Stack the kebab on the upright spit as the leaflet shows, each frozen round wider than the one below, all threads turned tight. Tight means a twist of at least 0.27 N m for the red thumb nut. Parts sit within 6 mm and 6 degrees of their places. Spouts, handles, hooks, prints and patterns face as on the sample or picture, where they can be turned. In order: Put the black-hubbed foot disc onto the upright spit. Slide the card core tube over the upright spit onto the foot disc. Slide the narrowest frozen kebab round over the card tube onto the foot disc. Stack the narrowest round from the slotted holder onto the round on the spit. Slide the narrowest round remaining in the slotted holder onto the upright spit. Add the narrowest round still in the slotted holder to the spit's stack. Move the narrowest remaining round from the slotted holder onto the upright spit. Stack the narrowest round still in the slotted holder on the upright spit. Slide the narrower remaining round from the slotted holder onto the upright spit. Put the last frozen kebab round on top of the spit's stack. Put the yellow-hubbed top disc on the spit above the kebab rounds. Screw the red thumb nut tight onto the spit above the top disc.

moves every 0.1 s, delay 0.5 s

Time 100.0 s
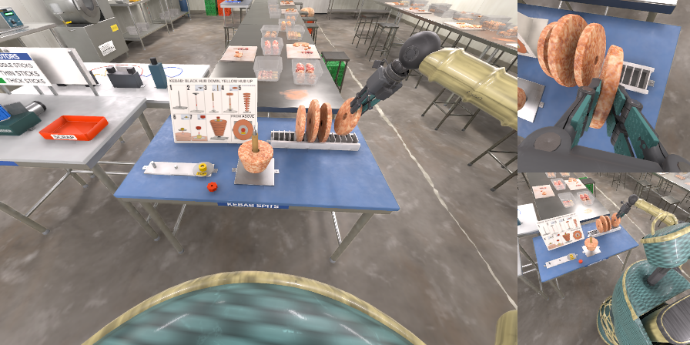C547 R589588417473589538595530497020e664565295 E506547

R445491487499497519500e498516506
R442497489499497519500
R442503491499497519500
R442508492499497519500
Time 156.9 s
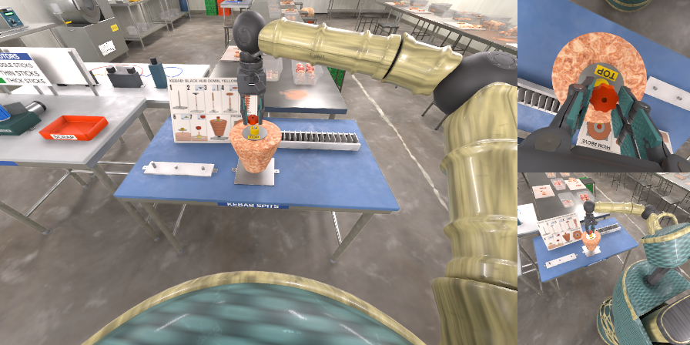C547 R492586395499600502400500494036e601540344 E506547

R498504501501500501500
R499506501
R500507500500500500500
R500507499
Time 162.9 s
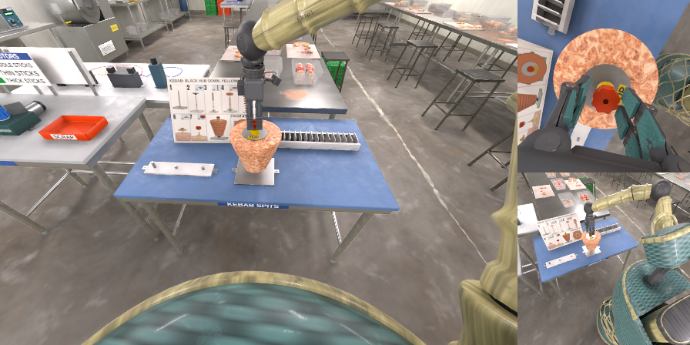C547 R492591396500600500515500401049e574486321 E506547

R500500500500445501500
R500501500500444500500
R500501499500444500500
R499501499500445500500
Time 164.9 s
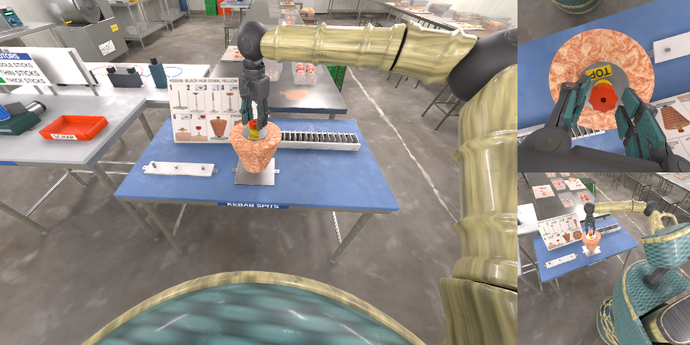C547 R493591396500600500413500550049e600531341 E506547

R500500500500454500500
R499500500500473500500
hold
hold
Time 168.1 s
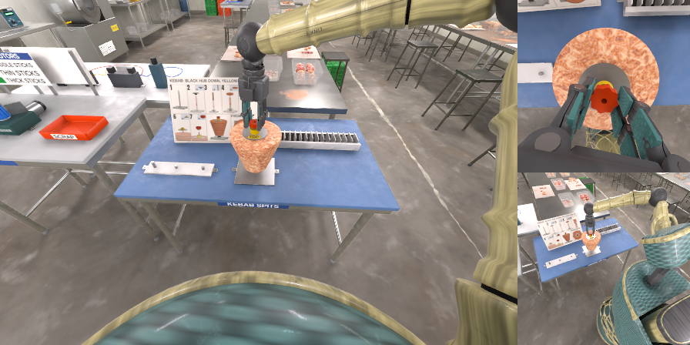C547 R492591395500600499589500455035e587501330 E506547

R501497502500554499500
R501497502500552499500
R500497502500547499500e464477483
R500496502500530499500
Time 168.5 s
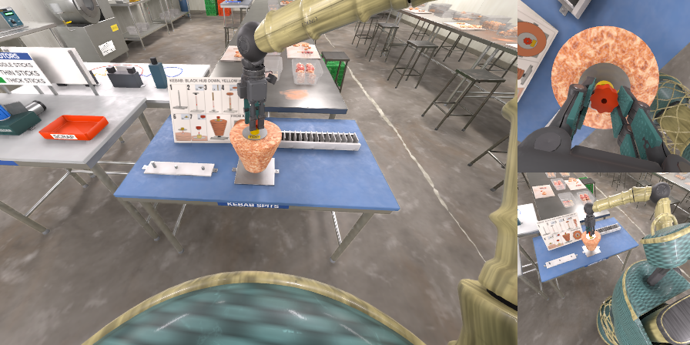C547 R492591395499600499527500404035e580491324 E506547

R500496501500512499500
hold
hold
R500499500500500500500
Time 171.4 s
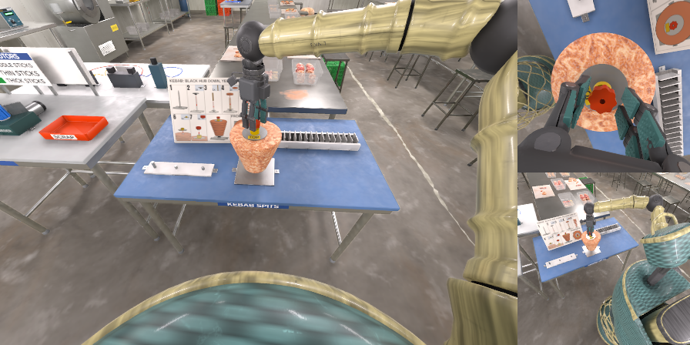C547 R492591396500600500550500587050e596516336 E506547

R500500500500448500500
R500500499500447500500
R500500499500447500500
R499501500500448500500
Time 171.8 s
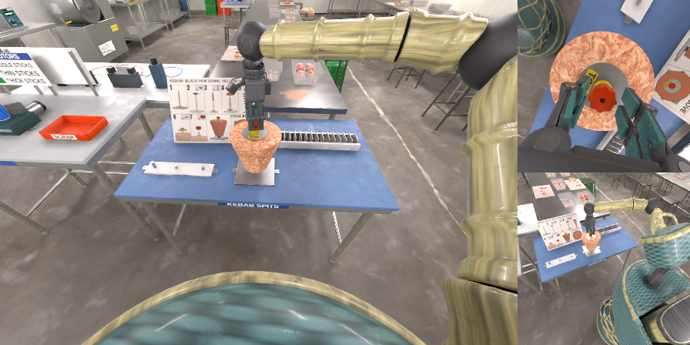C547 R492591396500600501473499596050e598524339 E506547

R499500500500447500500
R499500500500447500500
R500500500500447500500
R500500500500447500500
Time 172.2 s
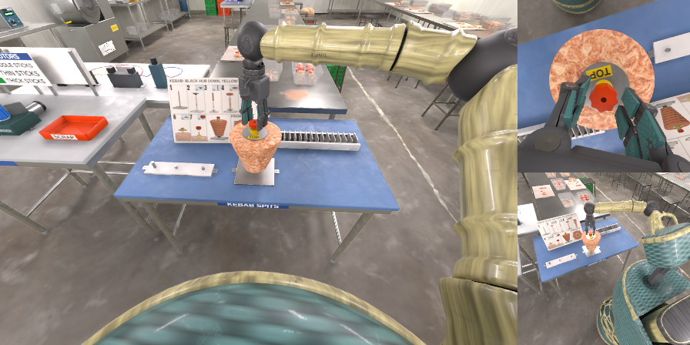C547 R493591396500600501413499549050e600531341 E506547

R500500500500454500500
R500500499500474500500
R500500499500492500500
R500500500500499500500
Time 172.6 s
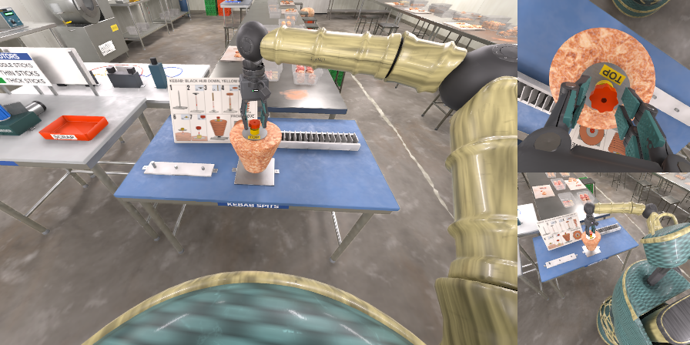C547 R492591396500600501404500473050e601536343 E506547

hold
hold
R499500500500522500460e499498500
R499499500500544500460
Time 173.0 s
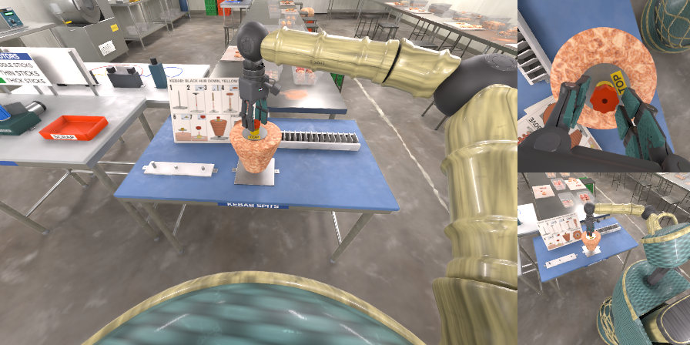C547 R492591395500600500431500428050e601540344 E506547

R500499500500552499460
R500499500500553499490
R500499500500553500490
R500499500500553499490e498488496
R499499500500553499500
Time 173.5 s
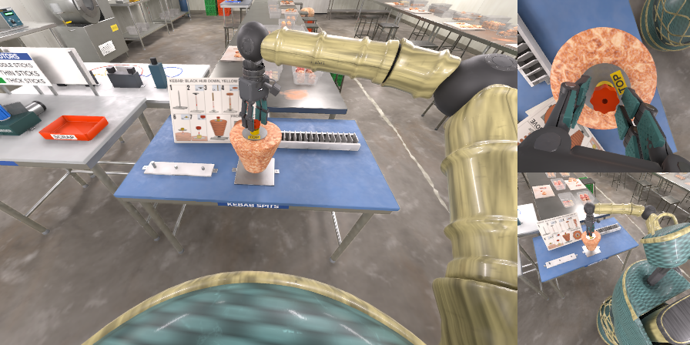C547 R492591396500600500423500437046e601540344 E506547

R499499500499553500500
R499499500499553500500
R498499500499553499500
R498499500499552500500
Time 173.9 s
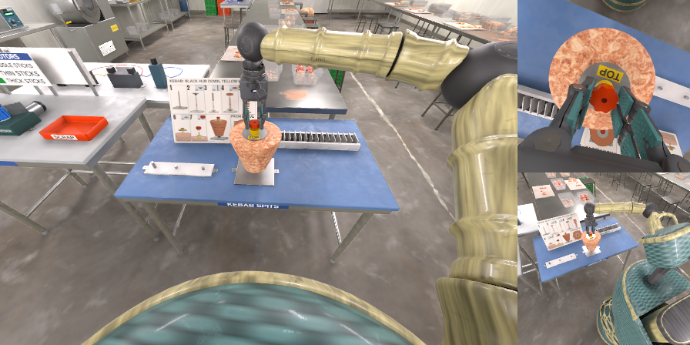C547 R492591396499600501401499510036e601535342 E506547

R498499501499553500500
R498499501499553500500
R498498502499553500500e493485496
R498498502499553500500
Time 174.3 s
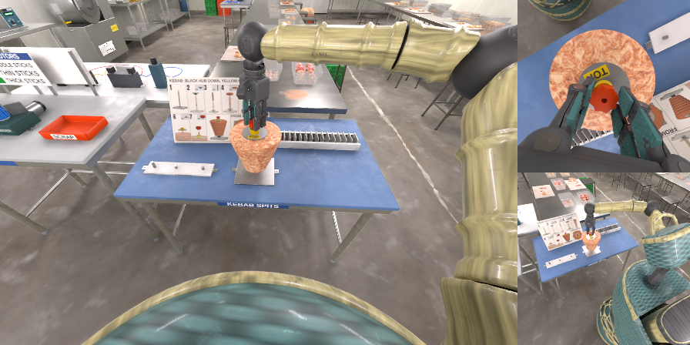C547 R493591396499600501437499578036e600528340 E506547

R498498502499553500500
R498498503499553500500
R498498503499554500500
R498498503500555500500
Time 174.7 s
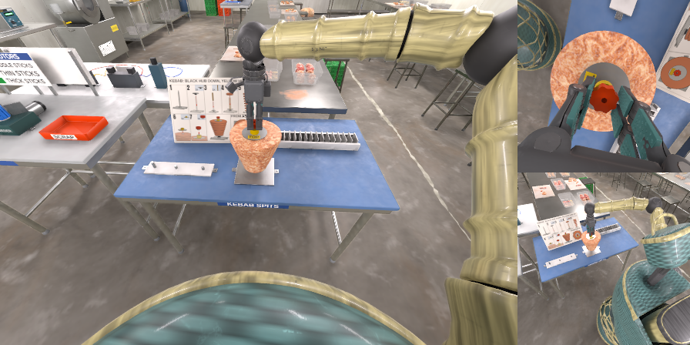C547 R493591395500600501511499599036e597520338 E506547

R499498503500556500500
R499498504500555501500
R499498504500555501500
R500498504500555500500
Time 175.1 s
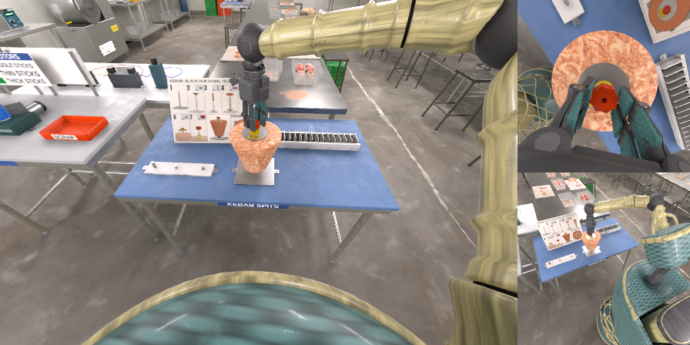C547 R493591395500600501579499562036e594513335 E506547

R500498504500556500500
R500497503500556500500
R500497503500556500500
R500497503500556500500
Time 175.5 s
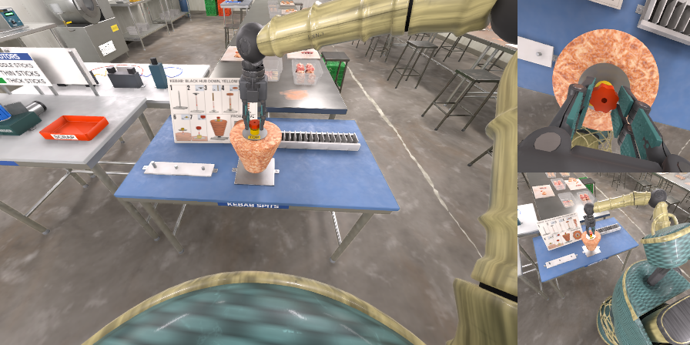C547 R492591395500600500599500484036e589503331 E506547

R501497503500555500500
R501497502500554500500
R501497502500552500500
R500497501500547500500e467479482
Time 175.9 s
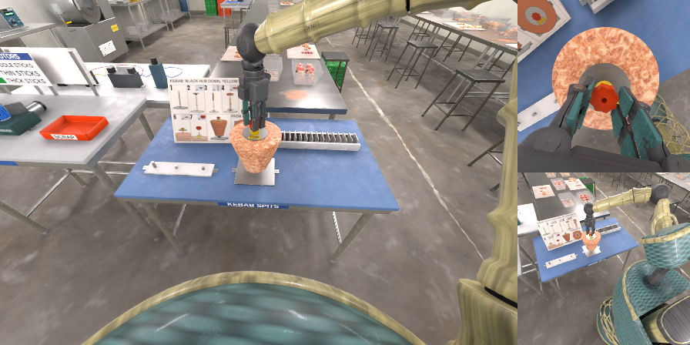C547 R492591395500600500555500417036e581493325 E506547

R500497501500530500500
R500497501500512500500
hold
hold
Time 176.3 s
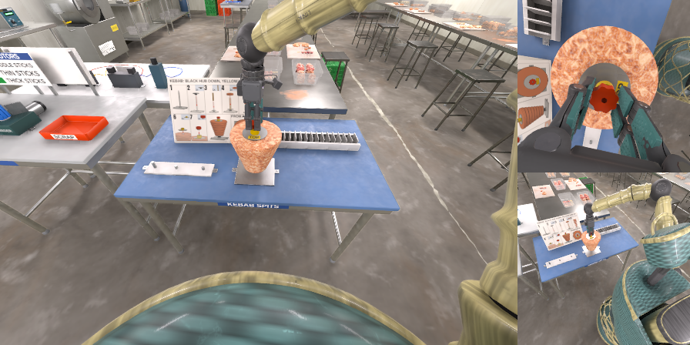C547 R492592395500600500476500403036e570483319 E506547

R500500500500500500500
hold
hold
hold
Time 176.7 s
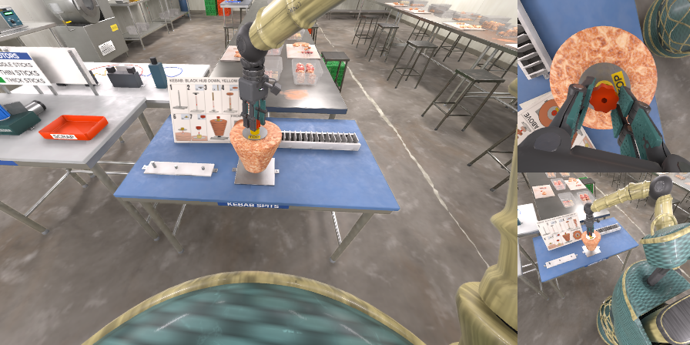C547 R492591395500600500435500424036e561477314 E506547

R500498500500476500513
R500497501500453500500
R501497501500444500500
R500500500500444500500
R499501499500445500500
R500500500500445500500
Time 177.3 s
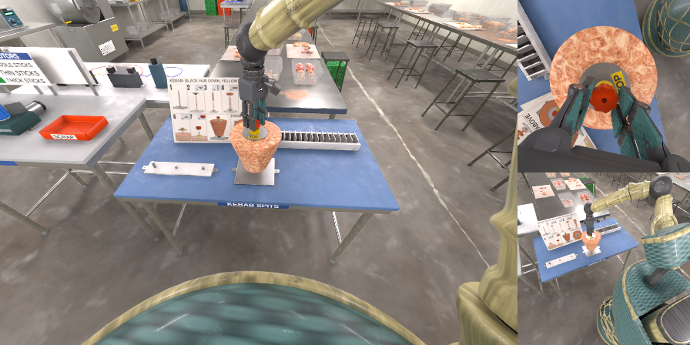C547 R492591395500600500438500422036e561477314 E506547

R500500500500445501500
R500501500500445501500
R500501499500445500500
R500500499500445500500
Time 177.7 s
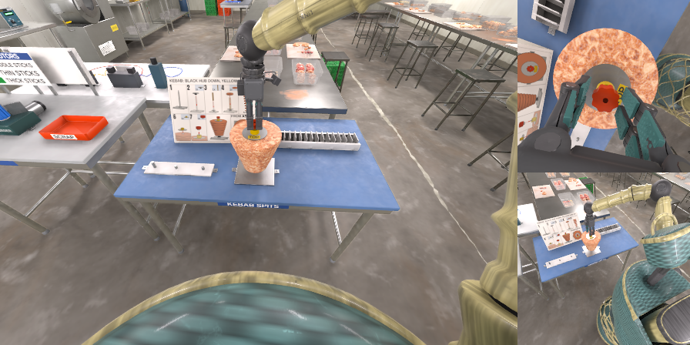C547 R492591396500600500515500401049e574486321 E506547

R500500500500445500500
R500500500500445500500
R500500500500444500500
R499500500500445500500
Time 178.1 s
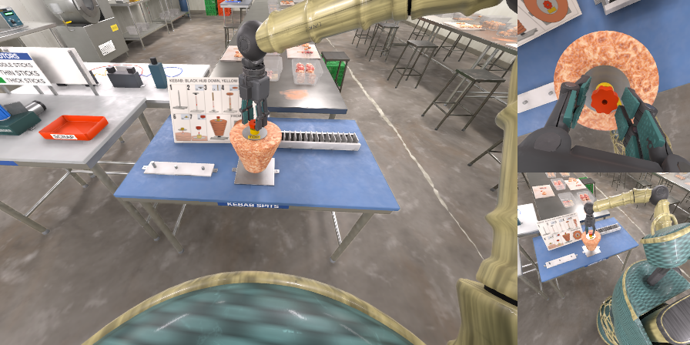C547 R492591396499600500583501444049e585497327 E506547

R499501500500446500500
R500501500500447500500
R500500499500447500500
R499500499500447500500
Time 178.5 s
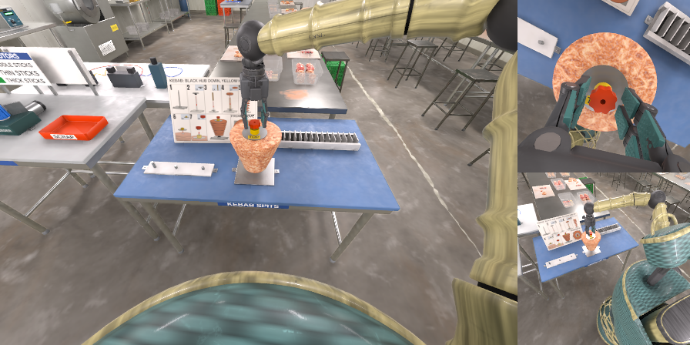C547 R493590396500600500597500523049e591507332 E506547

R499500500500447500500
R500500500499448500500
R501500500500448500500
R500501500500447500500
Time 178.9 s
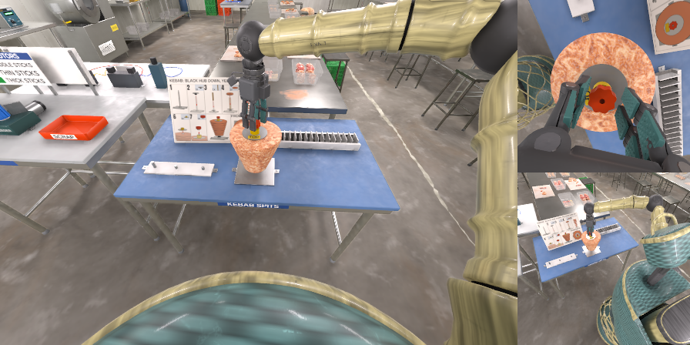C547 R493591396500600501550500587049e596516336 E506547

R499500500500447500500
R499500500500448500500
R500500500500448500500
R500500499500447500500
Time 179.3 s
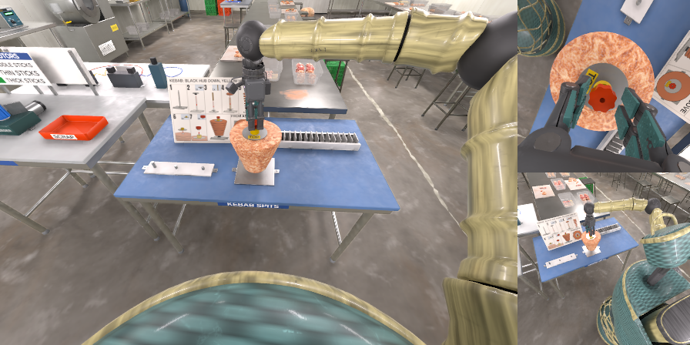C547 R492590396500600500474500596049e598524339 E506547

R499500499500447500500
R499500500500448500500
R500500500500447500500
R500500500500447500500
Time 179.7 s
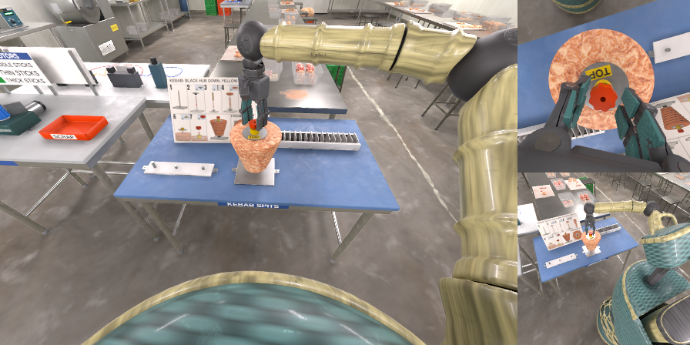C547 R492591396500600501413500549049e600531341 E506547

R500501500500454500500
R499500500500474500500
R500500500500492500500
R500500499500499500500
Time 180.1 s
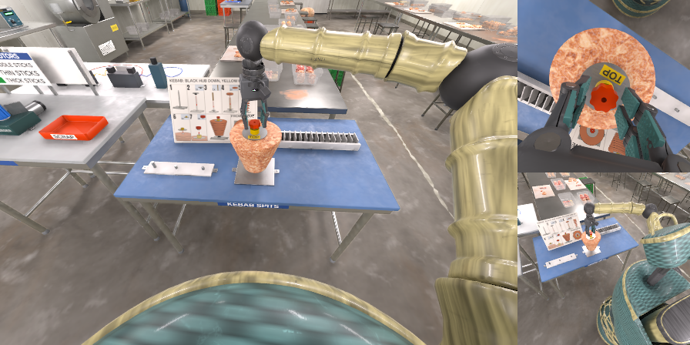C547 R492590396500600501404500473049e601536343 E506547

hold
R500500500500507500460
R500499500500526500460e500497499
R499499500500544500460
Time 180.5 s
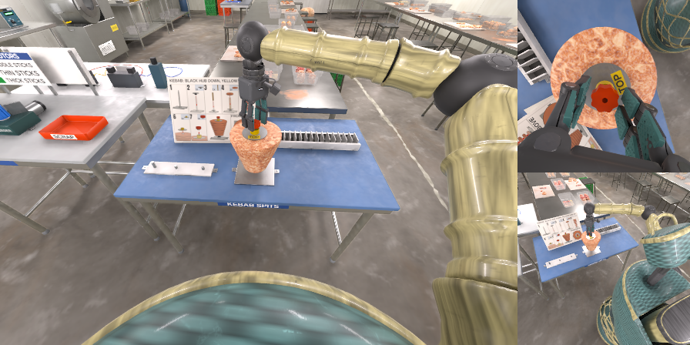C547 R492591396500600500431500428049e601540344 E506547

R500500500500552500462
R500500501500553499500
R500500500500553499500
R500500500500553500500
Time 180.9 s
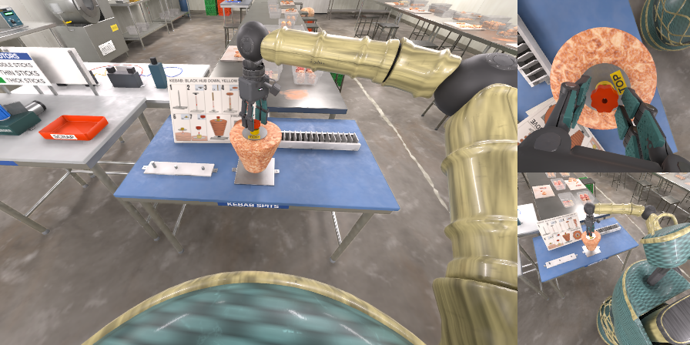C547 R493591396500600500425500434046e601540344 E506547

R500500500499553499500e497488497
R499500501499552499500
R499499501499552500500
R499499501499553500500
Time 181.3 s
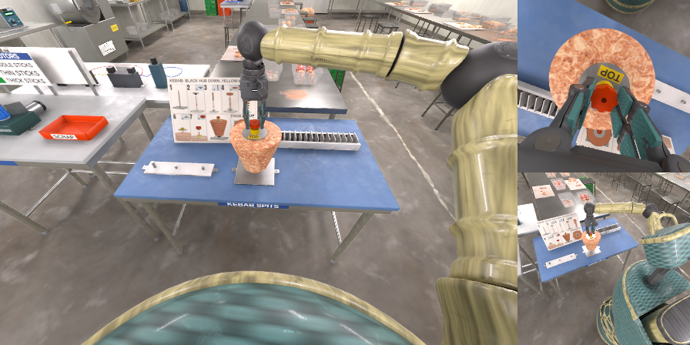C547 R492591396499600501400499504035e601535343 E506547

R499499501499553499500
R499499501499553500500
R499499501499553500500
R499499501499553500500
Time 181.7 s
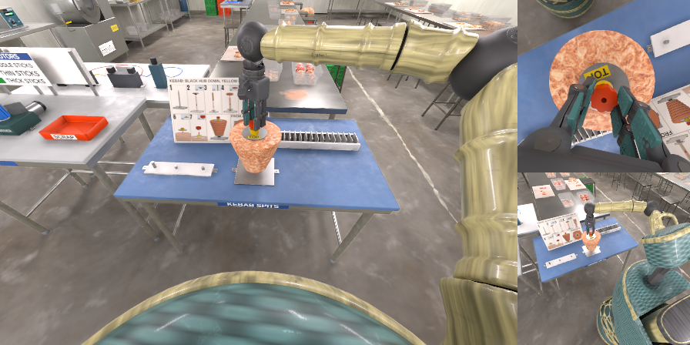C547 R492591395499600501433499574035e600530341 E506547

R499499502499553500500e493485495
R499499502499553500500
R499499502499553500500
R499499502499554500500
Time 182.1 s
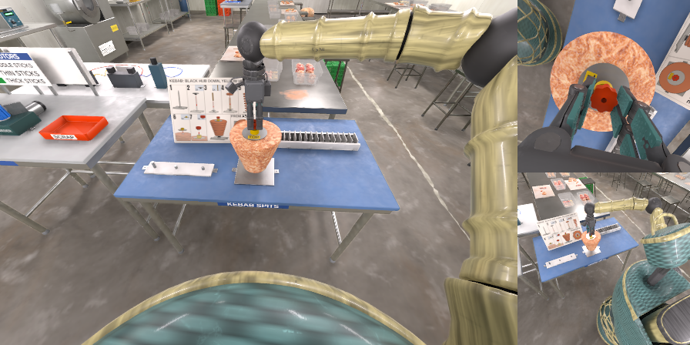C547 R493591395500600501505499600035e598522338 E506547

R499499502500555501500
R499499503500556501500
R499498503500556501500
R499498503500555500500
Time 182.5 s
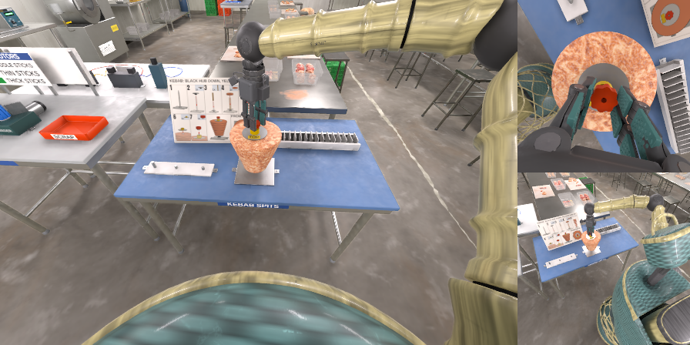C547 R493591395500600501575499566035e595515335 E506547

R499498503501555500500
R500498503501556500500
R500498503501556500500
R500498503501556499500
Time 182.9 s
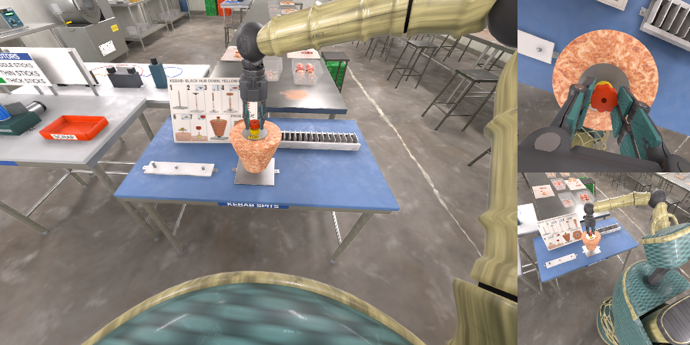C547 R492591395500600500600500490035e590505332 E506547

R500498502501556499500
R500498502500555499500
R500498502500554499500
R500497502500553499500
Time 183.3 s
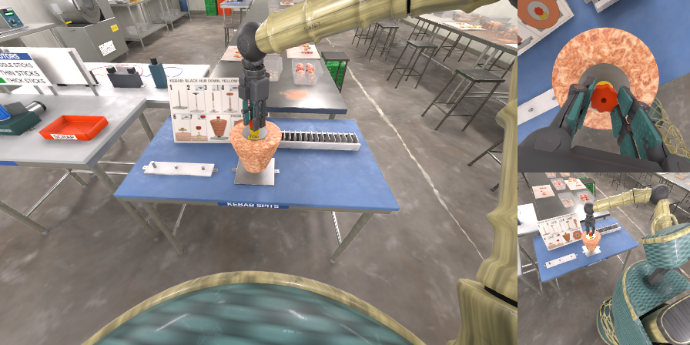C547 R492591395500600499560500420035e584496327 E506547

R500497502500546499500e463478482
R500497502500526499500
R499497502500509499500
hold
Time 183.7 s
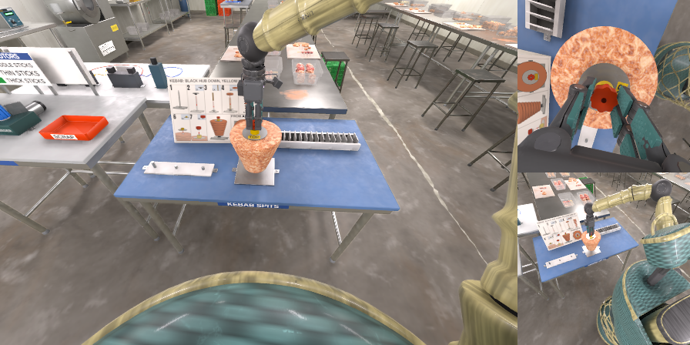C547 R492591395499600500483500402035e574485320 E506547

hold
R499500500500500500500
hold
hold
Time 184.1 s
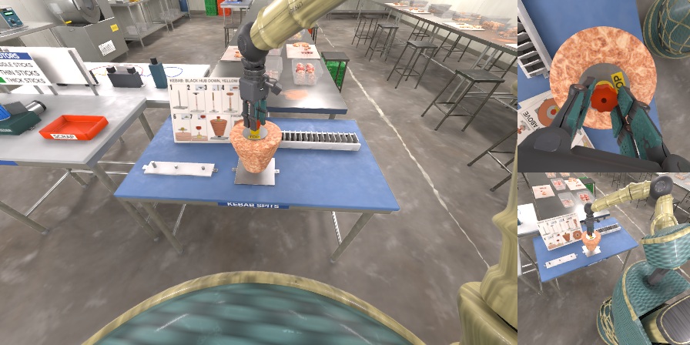C547 R493591395499600500436500423035e562477314 E506547

hold
R500500500500500500500
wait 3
R499500500500500500521
hold
hold
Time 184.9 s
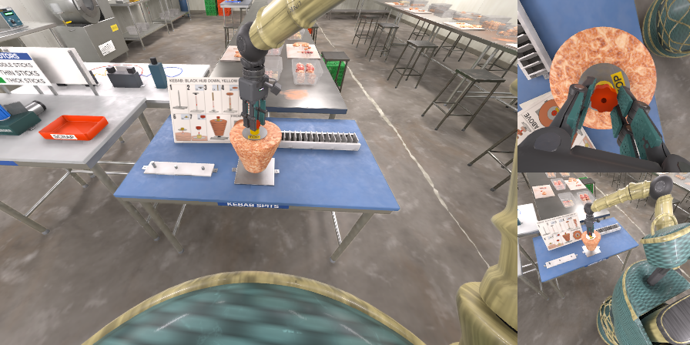C547 R493591395500600500435500424035e561477314 E506547

hold
hold
hold
R500499500
R500489500
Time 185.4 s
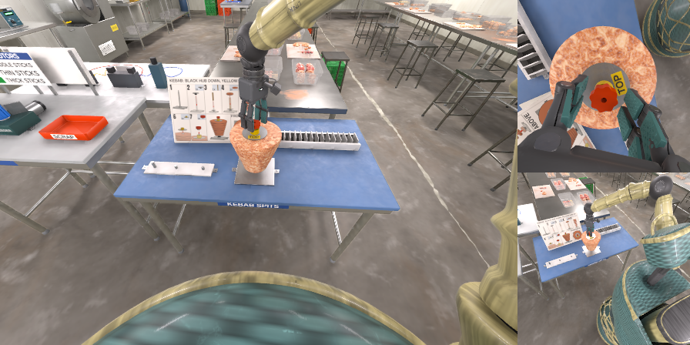C547 R492591395500600500435500424056e561477314 E506547

R500475501
R500462501
R500456500
R500460500
R500469500
R499483500
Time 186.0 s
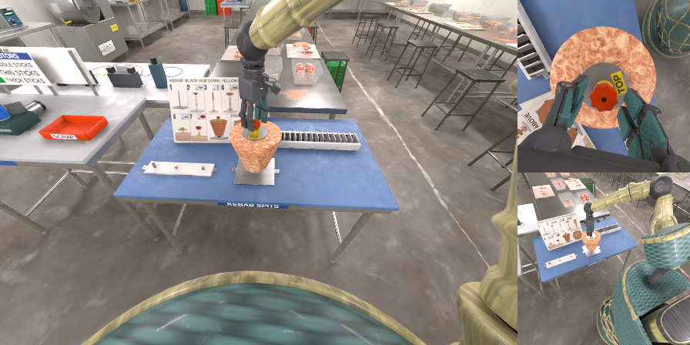C547 R492590395500600500436500424056e561477313 E506547

R499494500
hold
hold
hold
